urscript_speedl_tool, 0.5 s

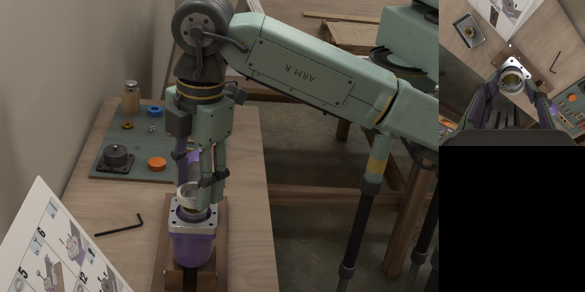R -6 456 633, 0 100 0, -69 0 72, 50. Camera 666, 3 52 85, 100 -6 0

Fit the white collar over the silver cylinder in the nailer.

speedl(in_tool([0.000, 0.000, 0.012, 0.00, 0.00, 0.00]), a=5)
rq_move(166)
